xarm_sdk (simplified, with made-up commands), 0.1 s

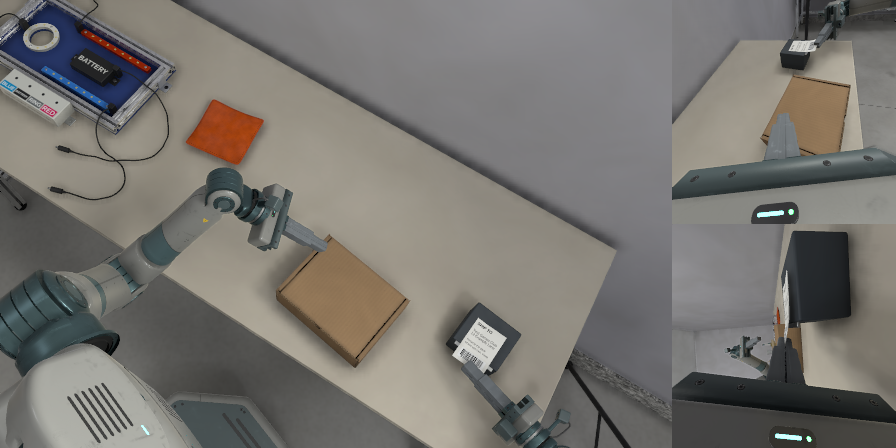R 648 -242 910, 6 99 -16, -21 -14 -97, 0. L 558 161 993, 45 -62 -64, -81 -59 0, 0. Base. Camera 198 -164 2209, 32 26 -91, 75 -66 8
right.set_servo_cartesian([647.6, -242.3, 910.3, -99.3, 11.4, -5.3])
right.set_gripper_position(2)
left.set_servo_cartesian([558.3, 161.1, 992.8, -179.7, -49.9, -53.9])
left.set_gripper_position(0)
base.move(0.0, 0.0, 0.0)

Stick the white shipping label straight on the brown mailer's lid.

right.set_servo_cartesian([634.3, -245.2, 937.7, -99.9, 11.5, -5.5])
right.set_gripper_position(0)
left.set_servo_cartesian([557.5, 161.1, 993.2, -179.7, -49.9, -53.9])
base.move(-0.2, 0.0, 0.0)
